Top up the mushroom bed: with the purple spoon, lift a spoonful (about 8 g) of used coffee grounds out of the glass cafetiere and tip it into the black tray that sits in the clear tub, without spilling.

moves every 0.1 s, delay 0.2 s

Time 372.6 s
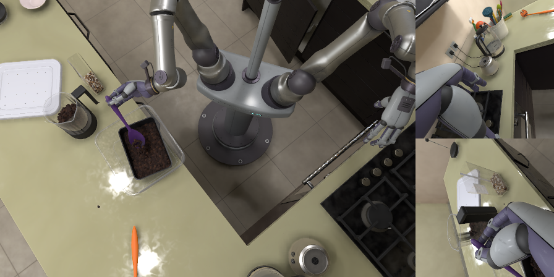C575 R415753351421499439454568558002t517541637i523560637m506560637r487560633 L630725324500600500530500595105t517512636i528385637m506384638r482384634

R509486486510500508500
R508488489508500506500
R506491491506500505500
R504494494504500504500
R503496495503500503500
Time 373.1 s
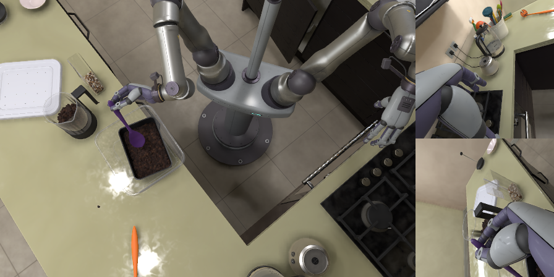C575 R420746344421500438446548569002t517541637i523560638m506560637r487560633 L630725324500600500530500595105t517512636i528385637m506384638r482384634

hold
hold
hold
R499496500
R500491500
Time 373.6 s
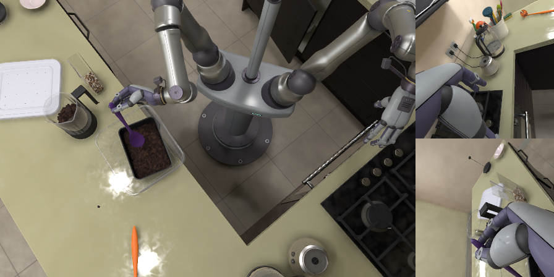C575 R421744343421500438444543571002t517541637i523560638m506560637r487560633 L630725324500600500530500595105t517512636i528385637m505384638r482384634

R501484497500499501500
R502477494501499501500
R505473488504497503500
R509471481506495505500
R514473473508493507500
